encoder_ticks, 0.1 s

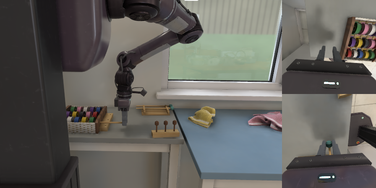R joints 76 40 -112 106 -62 -18 65, 377 -156 42, 0 0 -100, -100 2 0, 20. L joints 104 49 -126 105 -63 2 -37, 453 255 146, 0 0 -100, -1 -100 0, 24. Torso joints 799. Camera -468 -228 411, 96 0 -27, 0 -100 1
2916,2503,769,3256,1339,1838,2785,20,3230,2611,617,3245,1327,2073,1626,24,799

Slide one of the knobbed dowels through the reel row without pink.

2902,2434,790,3232,1316,1834,2835,0,3230,2612,617,3246,1327,2073,1626,24,799
